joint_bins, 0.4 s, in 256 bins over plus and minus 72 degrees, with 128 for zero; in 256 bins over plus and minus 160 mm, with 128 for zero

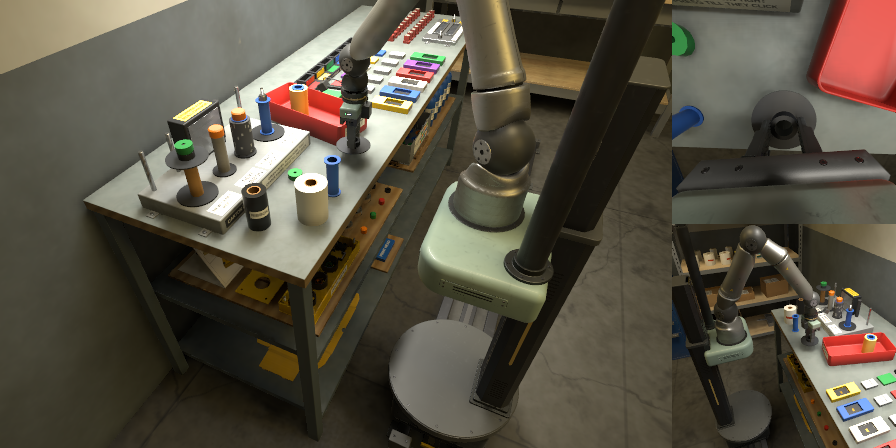R joints 39 25 21 122 -15 35 -16, 430 -155 920, 0 0 -100, 14 -99 0, 36. Torso joints 535. Base. Camera 21 812 1546, 32 -67 -67, -91 -42 -1

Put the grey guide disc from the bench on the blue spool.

131 119 137 112 135 153 126 62 128 128 128 128
